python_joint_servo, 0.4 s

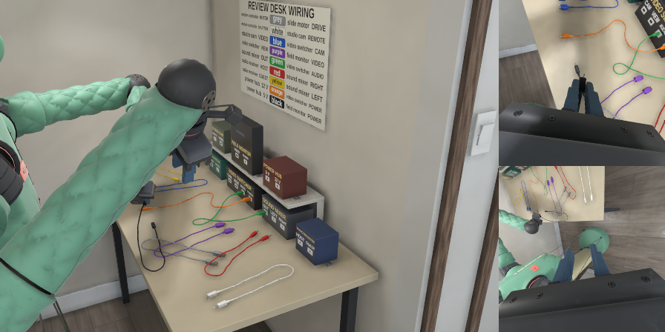R joints 120 100 -83 117 -49 105 -155, 437 -567 546, 8 52 -85, 16 -85 -50, 30. L joints 92 26 -113 137 -111 115 172, 499 109 162, 34 58 -74, 86 -51 0, 12. Torso joints 713. Base. Camera 199 -1352 890, 40 83 -39, 90 -44 -1
right.servo_j([2.087, 1.744, -1.442, 2.043, -0.848, 1.837, -2.699])
right.gripper.move(0.030)
left.servo_j([1.610, 0.450, -1.965, 2.386, -1.934, 2.016, 2.996])
left.gripper.move(0.012)
torso.move(0.713)
base.move(0.000, 0.000, 0.000)

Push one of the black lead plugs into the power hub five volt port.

right.servo_j([2.088, 1.742, -1.440, 2.043, -0.846, 1.838, -2.695])
left.servo_j([1.729, 0.341, -1.801, 2.342, -1.744, 2.016, 2.909])
left.gripper.move(0.007)
torso.move(0.711)
